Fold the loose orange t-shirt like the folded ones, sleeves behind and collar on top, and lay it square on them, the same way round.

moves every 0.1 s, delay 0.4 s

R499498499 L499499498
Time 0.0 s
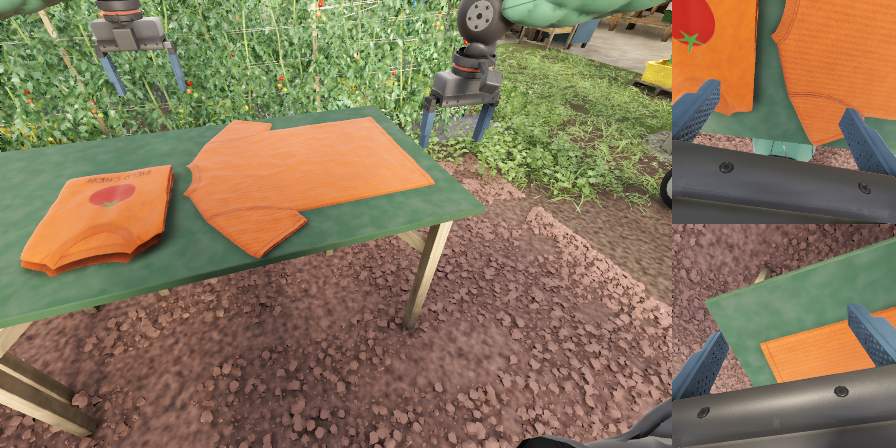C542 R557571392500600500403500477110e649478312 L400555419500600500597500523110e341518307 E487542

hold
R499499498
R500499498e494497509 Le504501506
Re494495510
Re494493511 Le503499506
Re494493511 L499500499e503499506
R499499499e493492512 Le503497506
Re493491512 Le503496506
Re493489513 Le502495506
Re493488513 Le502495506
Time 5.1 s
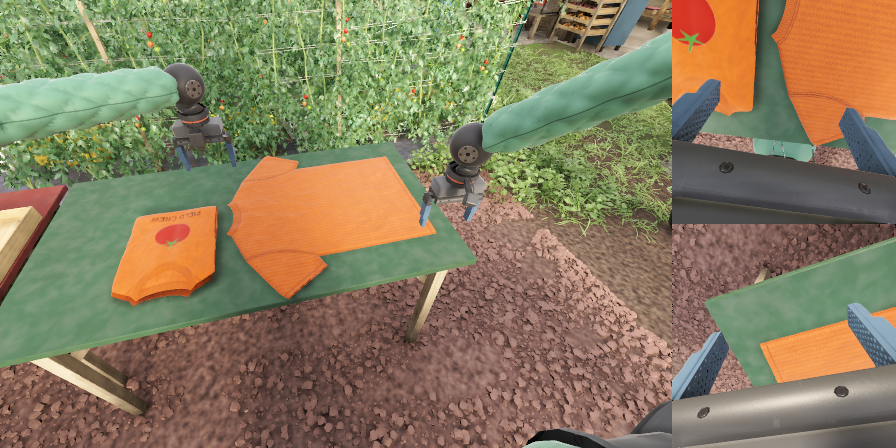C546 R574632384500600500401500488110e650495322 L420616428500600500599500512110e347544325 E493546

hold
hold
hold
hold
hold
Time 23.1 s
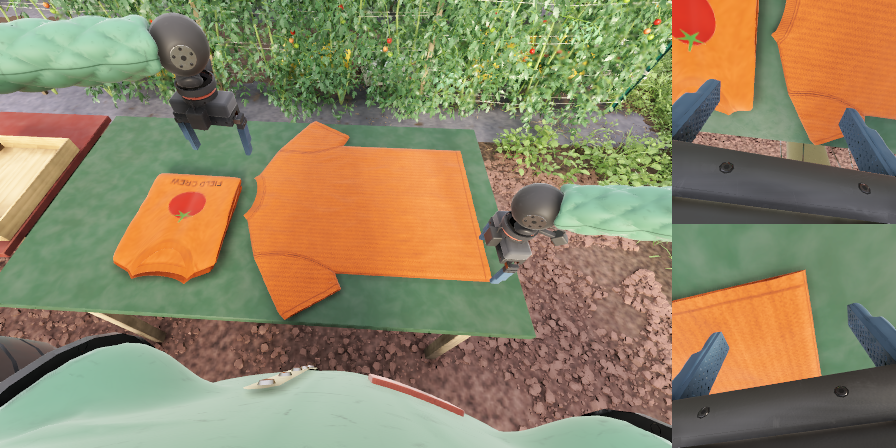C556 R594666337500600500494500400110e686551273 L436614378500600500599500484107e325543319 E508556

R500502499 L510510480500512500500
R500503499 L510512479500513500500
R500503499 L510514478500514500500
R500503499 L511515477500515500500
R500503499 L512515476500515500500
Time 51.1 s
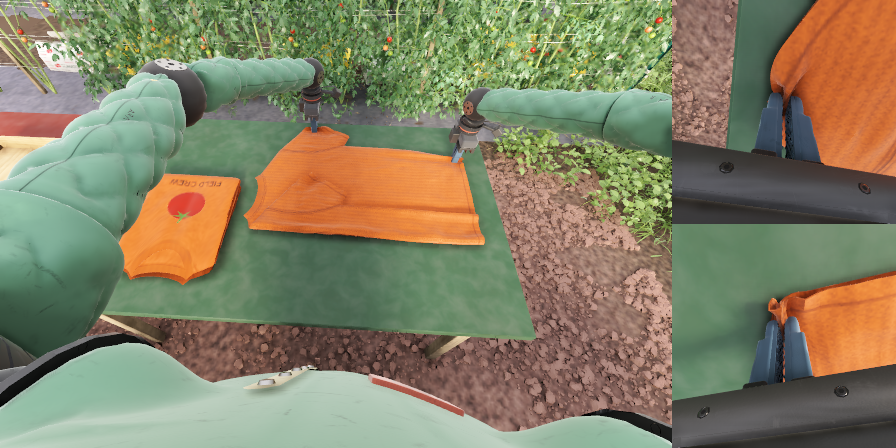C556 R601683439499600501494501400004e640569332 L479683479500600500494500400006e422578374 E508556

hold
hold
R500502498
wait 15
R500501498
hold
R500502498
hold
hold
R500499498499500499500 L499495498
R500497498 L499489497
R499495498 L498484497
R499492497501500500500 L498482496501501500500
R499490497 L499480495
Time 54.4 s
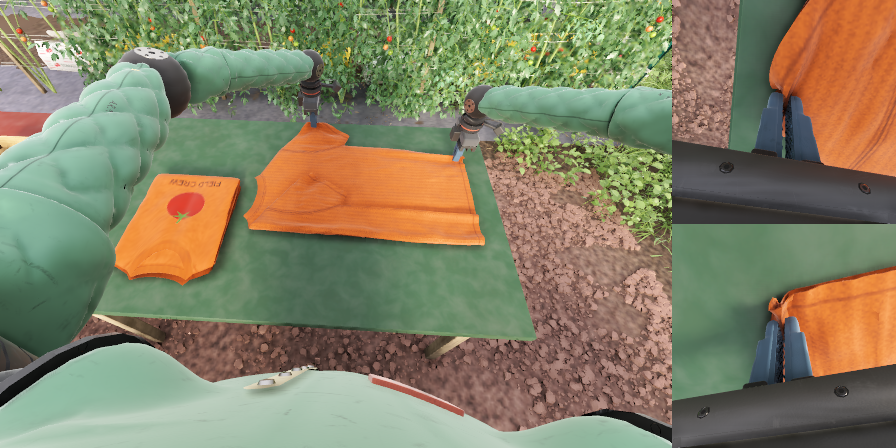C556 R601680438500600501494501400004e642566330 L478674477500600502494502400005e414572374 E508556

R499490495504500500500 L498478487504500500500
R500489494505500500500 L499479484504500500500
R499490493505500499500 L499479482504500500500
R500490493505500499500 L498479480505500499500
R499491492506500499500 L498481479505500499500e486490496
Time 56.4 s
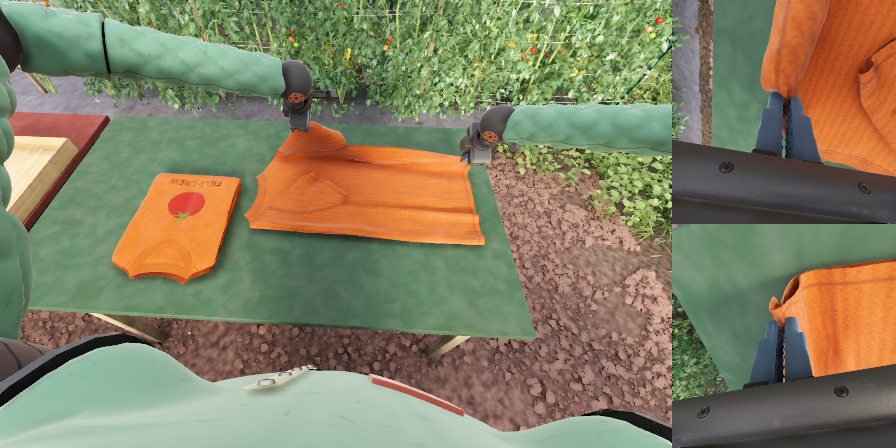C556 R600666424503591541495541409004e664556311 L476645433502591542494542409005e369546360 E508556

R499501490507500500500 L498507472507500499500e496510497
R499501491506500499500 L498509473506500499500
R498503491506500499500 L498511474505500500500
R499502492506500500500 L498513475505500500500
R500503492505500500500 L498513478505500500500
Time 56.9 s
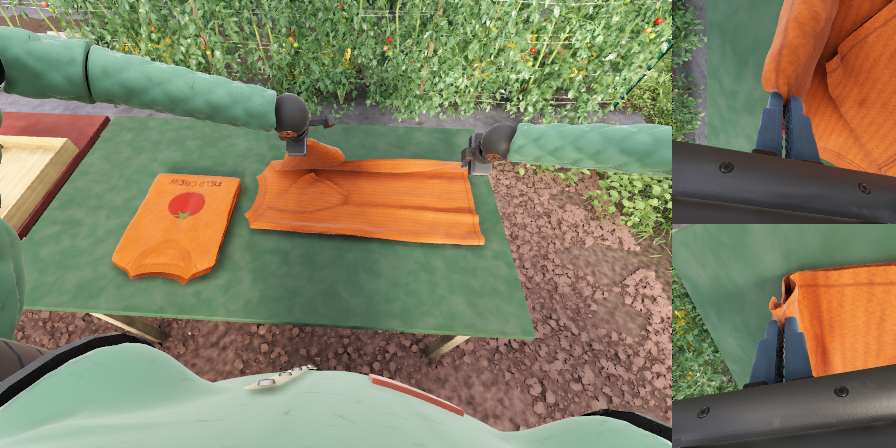C556 R600667419503585553495553415004e668559304 L475647417503585553495553416005e362550356 E508556

R499503492504500500500 L498514479504500500500
R499504493503500500500 L499514481503500500500
R499504494503500500500 L498516483502500500500
R499504495e496505504 L499516486502500500500e506512503
R499504495502500499500 L498516487502500500500
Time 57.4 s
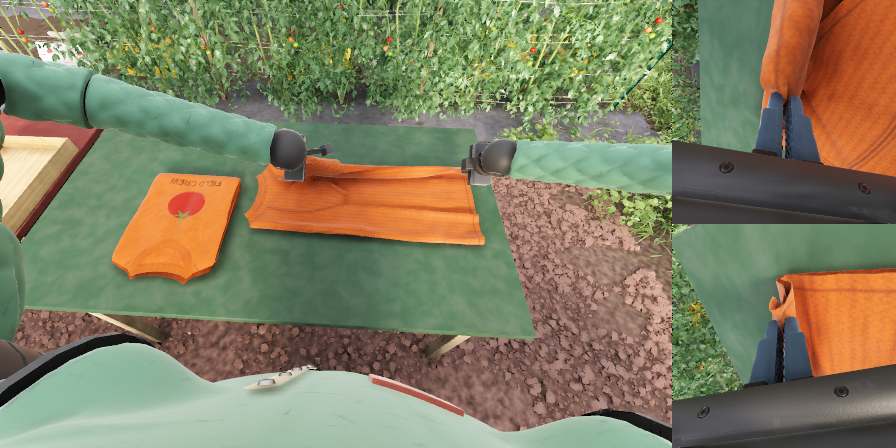C556 R599669415504579561495561421004e672564298 L474654404504579562495562421005e358558353 E508556

R499504496 L499514490
R499505496501500500500 L499516490
R500503497 L499514493
R500503497 L499514494
R500503498 L499513495
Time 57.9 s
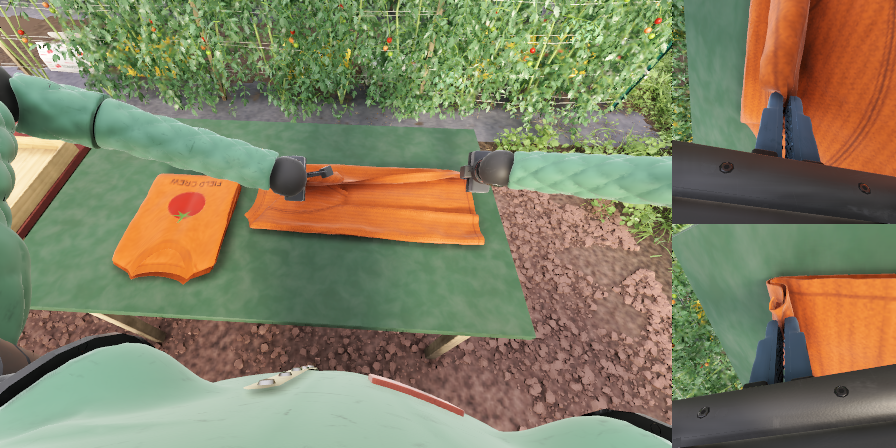C556 R599673412504577563495564423004e672567297 L473664397504577564495564423005e359565353 E508556

R499503498 L500512496e507509503
R499503499 L499512497e507506504
R499502499 L499511498
R500501499 L499506499
hold
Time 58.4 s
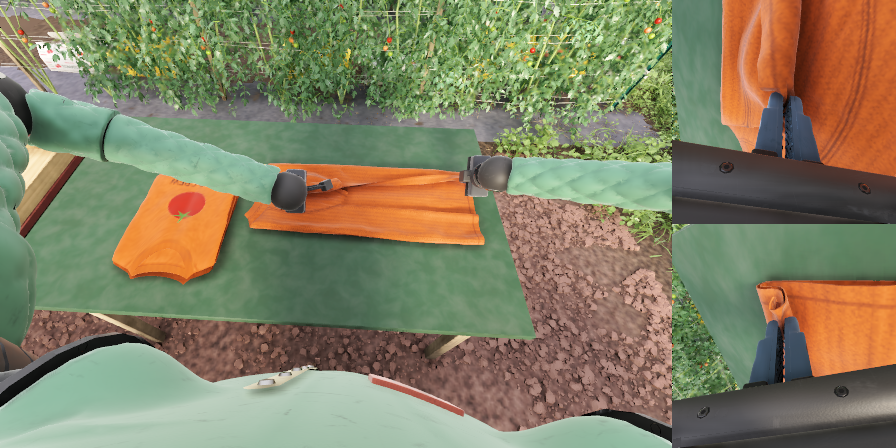C556 R599675412504577564495564423004e672569296 L473671395504577564495564423005e360570353 E508556

hold
hold
L499499499
hold
hold
hold
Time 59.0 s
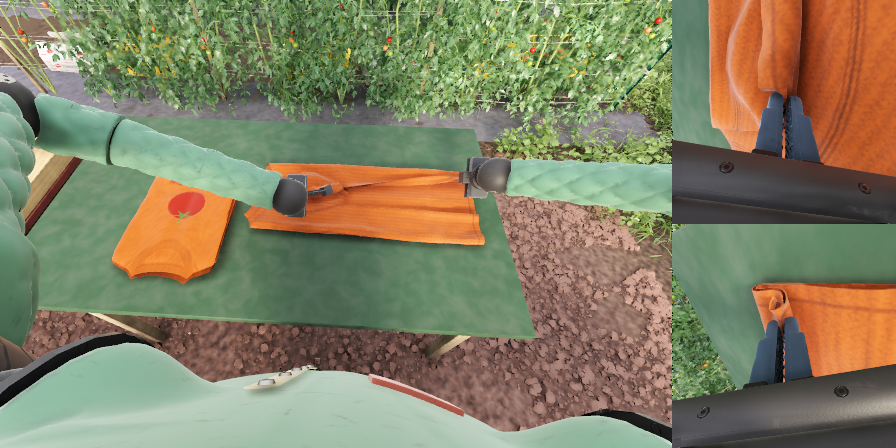C556 R599676412504577564495564423004e672569296 L473674394504577564495564423005e361571353 E508556

hold
R499496498500500500540 L499497497500500500540
R499494496500500500540 L499495496
R499493494499500500540 L499493494499500499500
R499492492499500500526 L499492492
R498491490498500500500 L499492490498500500500
R498491489498500500500 L499492489497500501500
R498491488497500500500 L499491488497500500500
R499491486496500500500 L499491486497500500500
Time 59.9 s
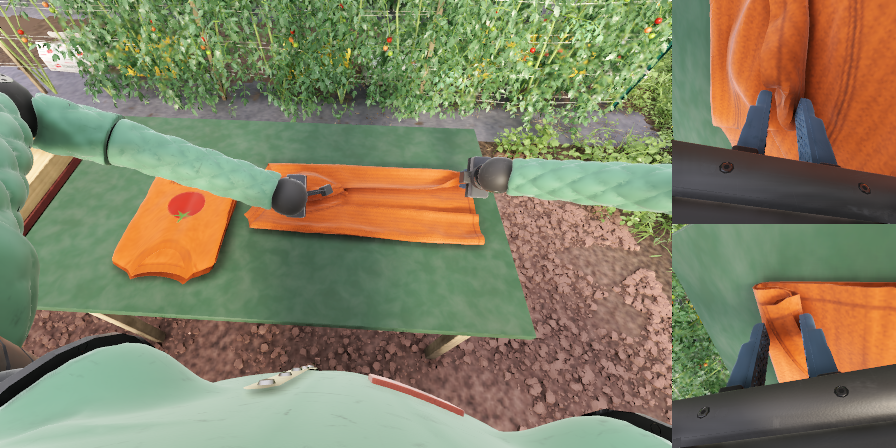C556 R599674410504578563495563423045e673568295 L473672393504577563496563423044e359570352 E508556

R499489485496500500500e501490501 L499490485497500500500e500493501
R499488483496500500500e501490500 L498489484496500500500
R499488482496500500500e502490499 L498488482495500500500
R498488480495499500500 L498488480495500500500
R498486480495500500500 L498486480495500501500
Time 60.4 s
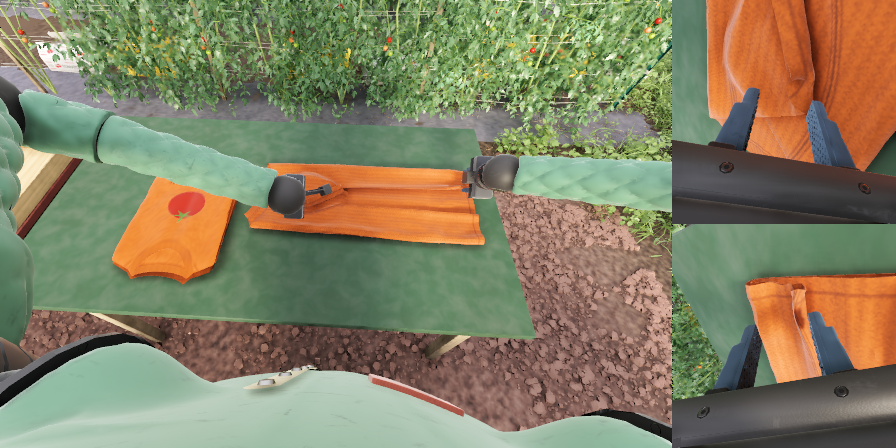C556 R599670404504581559495559419045e675564293 L473668387504580559495560420045e358567352 E508556

R498486479495500500500 L498486479495500501500
R498485478494500500500 L499485477494500500500
R498485478494500501500 L498486478495500500500e498490500
R499489485 L498490486497500500500e501493501
L499496494
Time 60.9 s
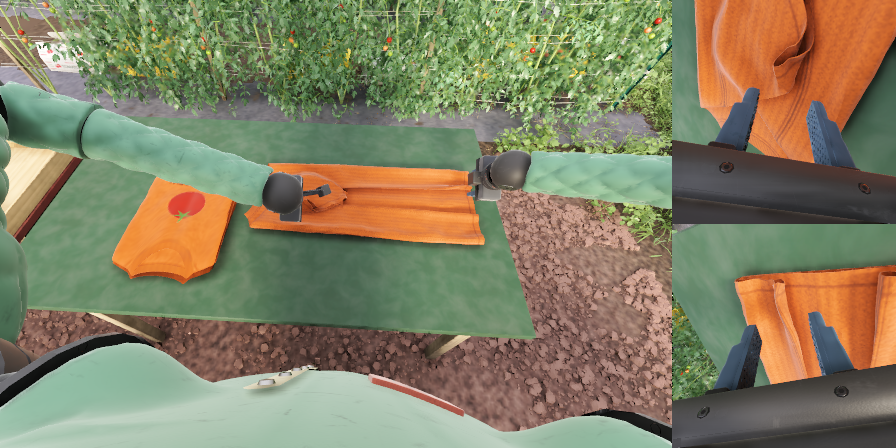C556 R598664395504585552495553415045e678559288 L472662378503585553495553415045e355563351 E508556

hold
hold
hold
hold
hold
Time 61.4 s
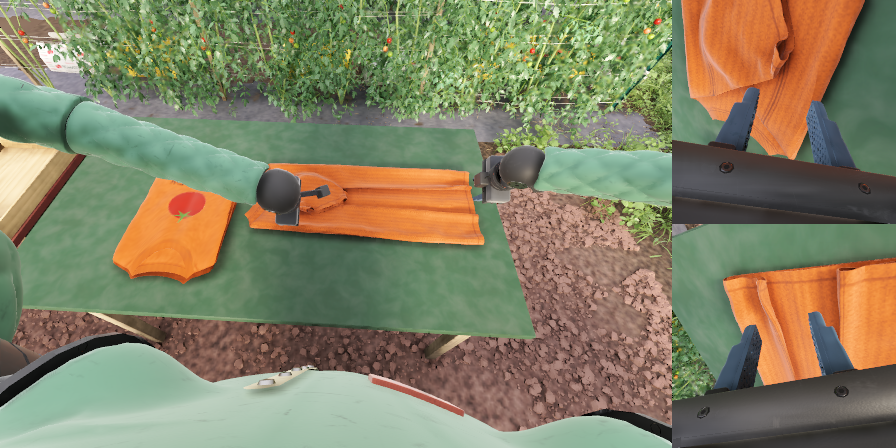C556 R598660388503588547495547412045e680556285 L472658371503588548495548412045e354561351 E508556

R500498498 L500498498
R501499498 L501499498 B501502500
R503499498 L504499498 B501504500
R505499497 L505500497 B502507500
R506498496 L506499496 B502508500
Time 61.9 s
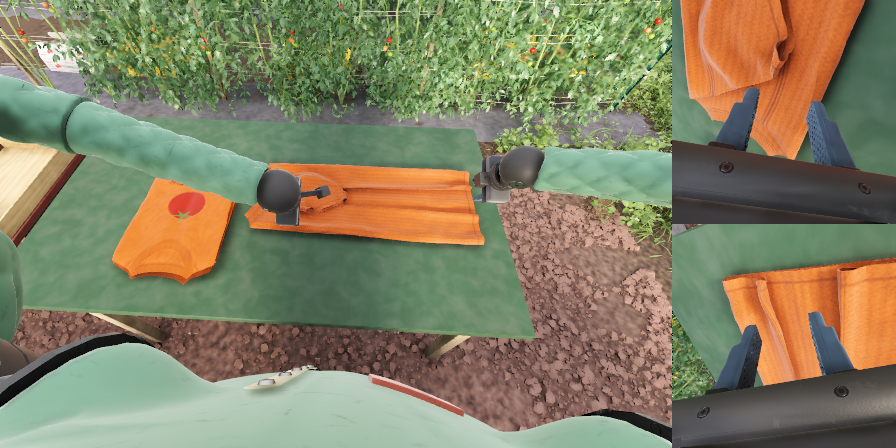C556 R598660388503588547495547412045e680556285 L472658371503588548495548412045e354561350 E508556

R508498495 L508499495 B503510500
R510498494 L511499494 B503512500
R512498493 L512499493 B504514500
R513498493e502497495 L512499493 B504515500
R513498493 L513499493 B504515500
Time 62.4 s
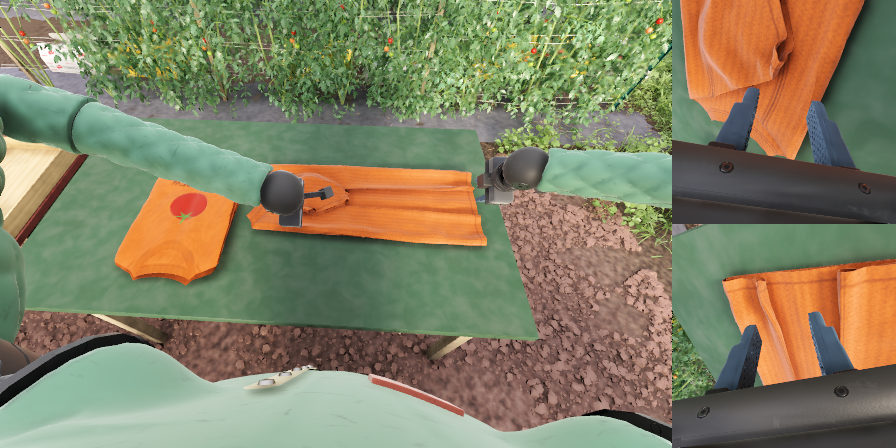C556 R600660387503588547495547412045e681556283 L474658370503588547495548412045e356562352 E508556

R513498493 L513499493 B504515500
R514499492 L514499493e518501512 B504516501
R514499493 L514499493e519503511 B504516501
R513498493 L513499493e516503510 B504515500
R512498493 L512499493 B504514500
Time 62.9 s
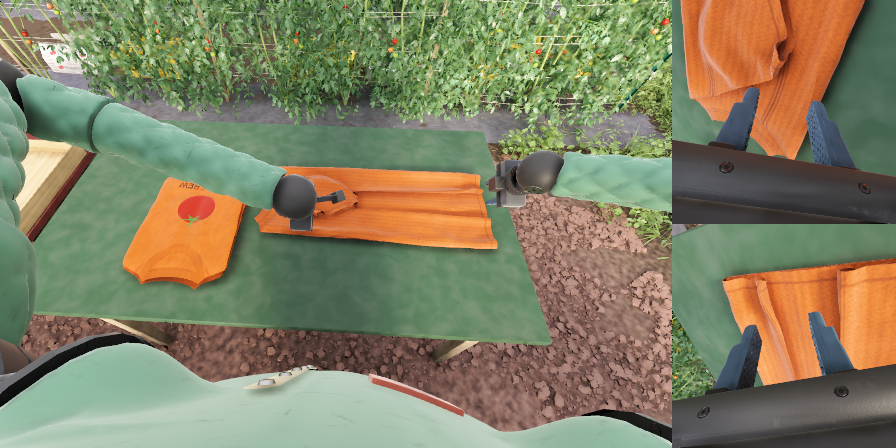C556 R607660384503588547495547412045e684554277 L481658367503588548495548412045e363564356 E508556

R511498494 L511498494 B504514500
R510498495 L510499494 B503512500
R509498495 L508499495 B503511500
R507498495 L507499495 B502509500
R504498496 L505499496 B502506500
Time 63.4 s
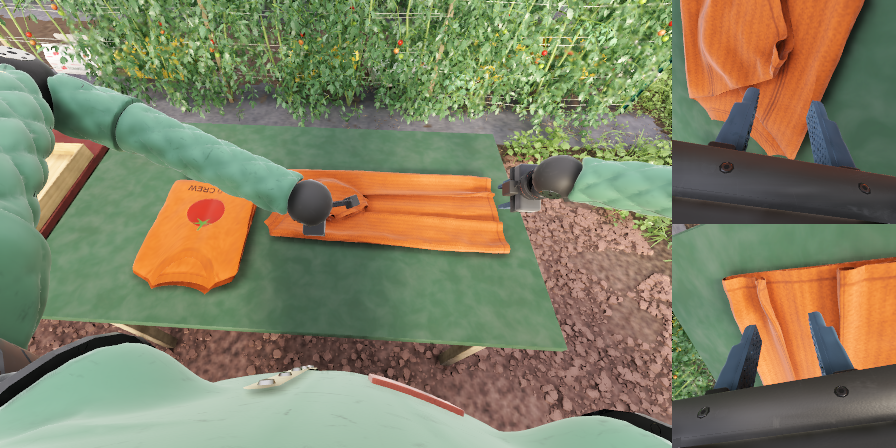C556 R615660381503588547495547412045e686554269 L489658364503588548495548412045e371567362 E508556

R503498498 L503499497 B501504500
hold
R500499499
hold
hold
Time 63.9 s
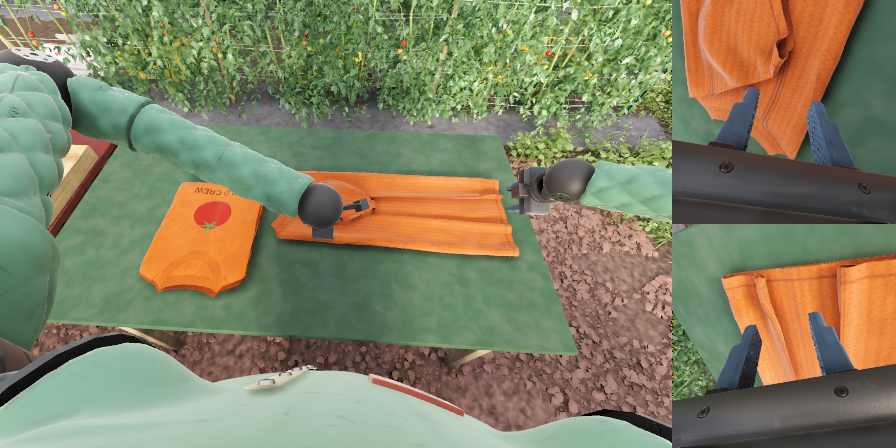C556 R619660379503588547495547412045e688554265 L493658362503588548495548412045e376568364 E508556

hold
R498498502499497499505 L505498499499498499505
R498498504498494498500 L512497498499495499500
R499498506498491498500 L518497498499493499500
R499498506498490498500 L520497498498493498500
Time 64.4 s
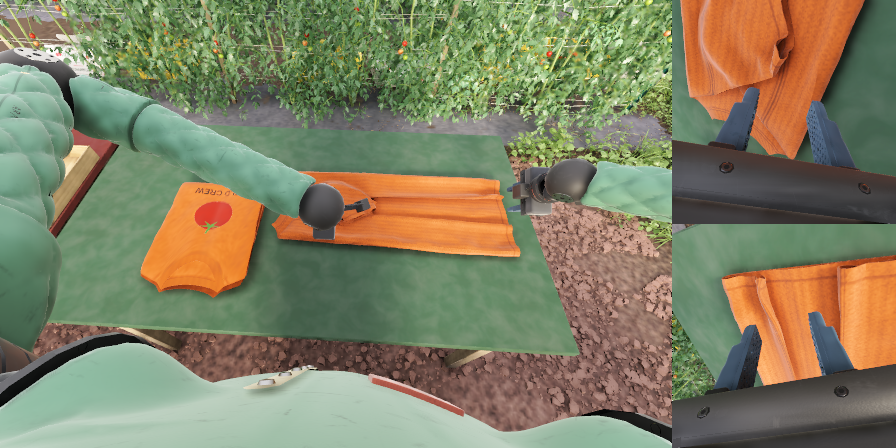C556 R619660379503588547495547412045e687554265 L493658362503588548495548412045e376568364 E508556

R499497506497489498500 L521497498498492498500
R498497507497489497500 L522496497498491498500e526508510
R498498508497488497500 L524496497498491497500e528509509
R498498509497487497500 L526496498497491497500e528510508
R498497509497486496500 L527497498497490497500e530510508
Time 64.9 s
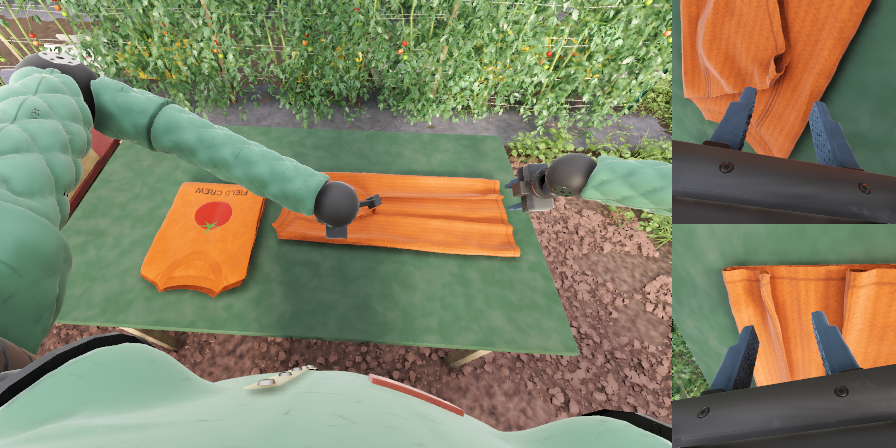C556 R619660381500589545506545411050e687552267 L500658361501589546503546411050e383571366 E508556

R498499508496485496500 L528497497498489497500e532513507
R498499509496485496500 L528497496498489498500e532515506
R498499510496485496500 L530497496497489497500e533514505
R499501509496485496500 L531498497497488497500
R498501510496484496500 L533498497497488497500
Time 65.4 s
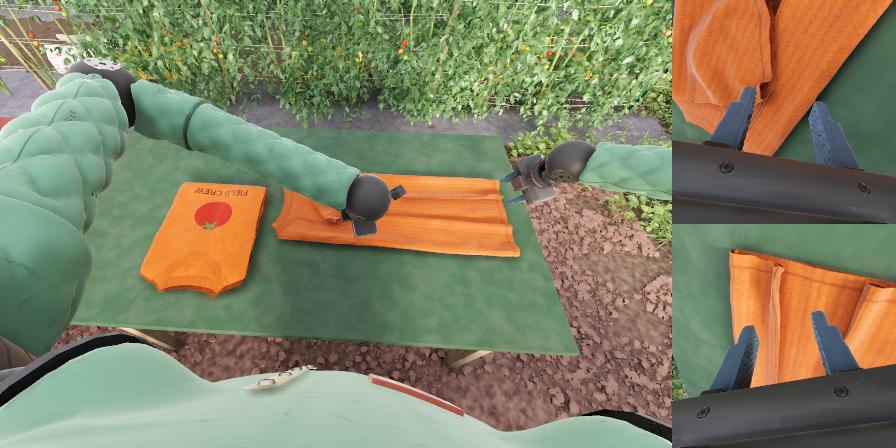C556 R618660386495592538531538413050e684548274 L514656360497591541522540411050e400577371 E508556

R498502510496484496500e490503523 L533499497497488497500
R499503511496484496500e489510522 L533500497497488496500
R498504510495484496500e490509521 L534501496497487496500
R499505509495484496500 L534501497497487497500
R498505511496483496500 L536501496496487497500
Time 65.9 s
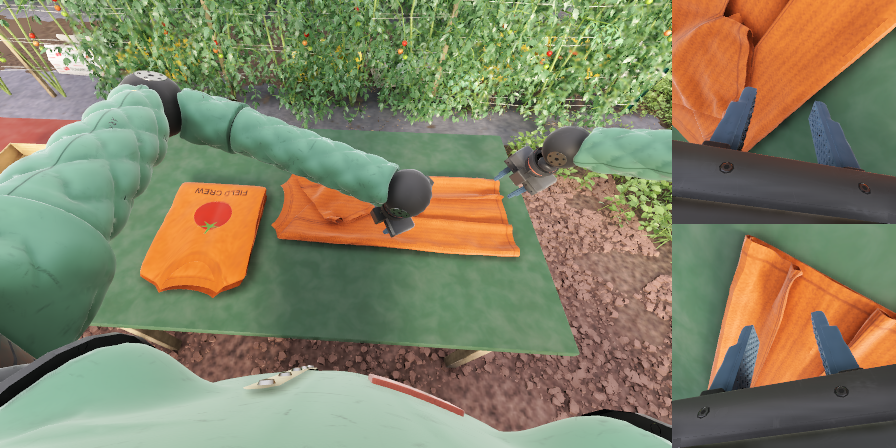C556 R618661391492595530554529421050e681546281 L529656359493593535540535415050e413583373 E508556

R499506510496483496500 L535503496496487496500e535515496
R499507510496484496500 L536504496497487496500
R500507510496485496500 L536504497497487496500
R499508509496485496500 L535506496497487497500
R499508508496485496500 L535506496497487497500
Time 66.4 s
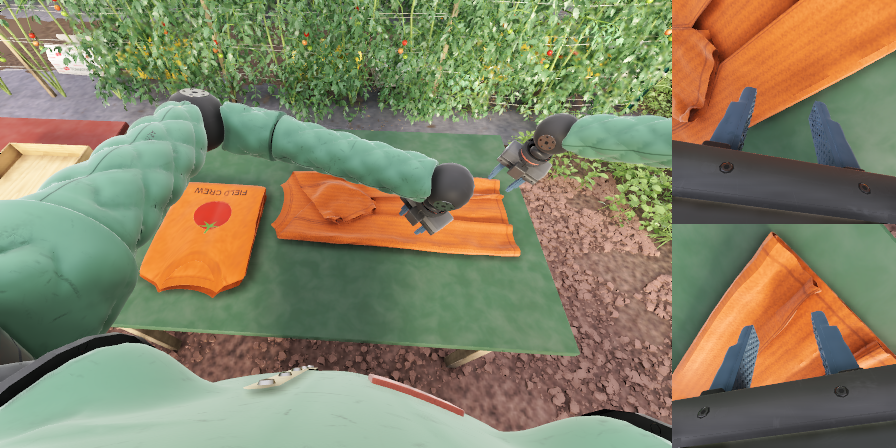C556 R618664397491598519577519439050e677548289 L547657357491596527561527425050e430592372 E508556

R499508509497486496500 L536507496497488496500
R500508509497487497500e484507523 L535508496497488496500e534515489
R499507508497487497500 L534508496497488496500e533513489
R499506507497488497500 L532508497497488497500
R499506507497489497500 L532509497497488497500
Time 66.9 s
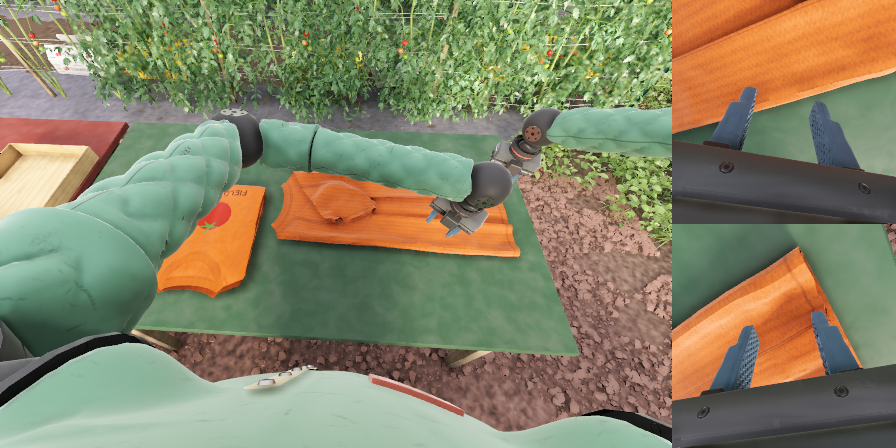C556 R617669402494599510592510462050e671550299 L566660356491598519578519441050e447600368 E508556

R500506506498490497500 L532509497497488497500
R500505505498491497500 L531509497498489497500
R499504504498492498500 L530510496498489497500
R499501502 L528508497498490497500e527508487
L527509497497490497500e527507487
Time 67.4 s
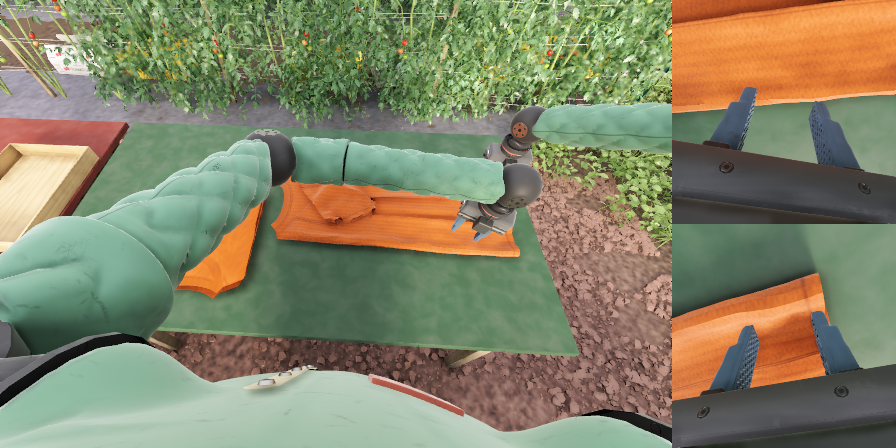C556 R618674407498600502599503485050e664552308 L586666354493599511591511460050e466609361 E508556

L525508498498491497500
L524508497498491497500
L522507497498492497500
L520506497498493498500
L518505498499493498500
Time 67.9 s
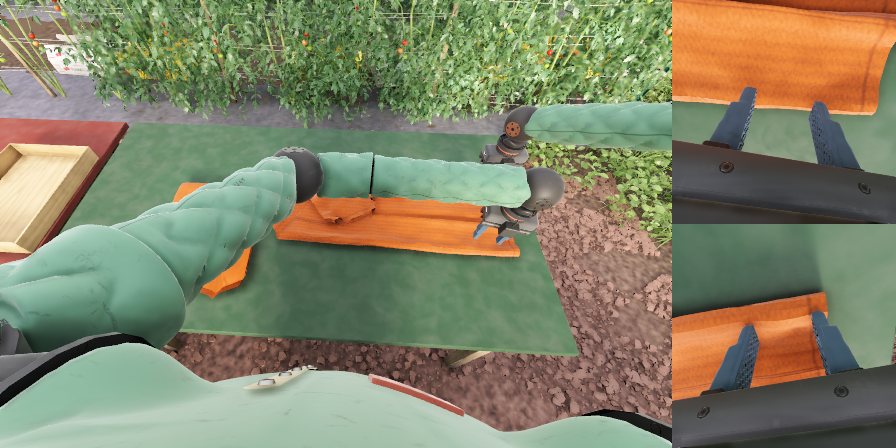C556 R618676409500600500600500494050e662553310 L601672353496600504597505478050e478614355 E508556

L516504498499494498500
L509503499
L503500499500499499500
hold
hold
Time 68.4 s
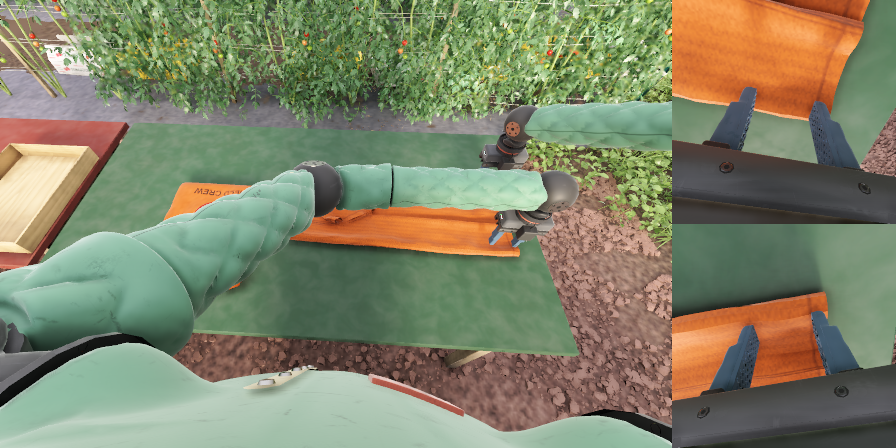C556 R618676409500600500600500494050e662553311 L611675352498600501600502491050e485616350 E508556

hold
L499498499
L499497499
hold
hold
